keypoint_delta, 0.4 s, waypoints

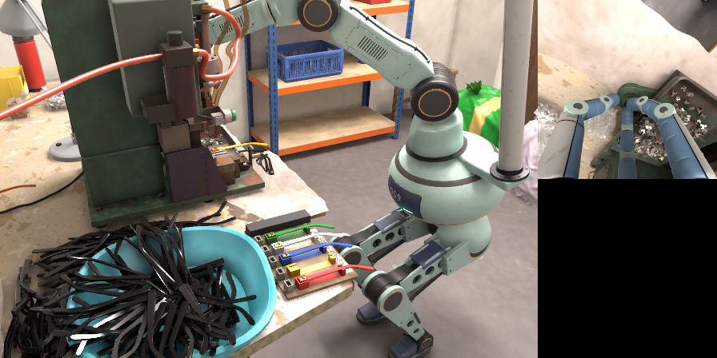R -234 545 1298, -12 99 -5, 40 0 -92, 10, tips 0 -21 147, 7 3 145, -9 5 146. Base. Camera 593, -1 49 87, 100 3 0

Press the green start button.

R500502500499499504502499496t500500500i501501501m500500501 B500500500
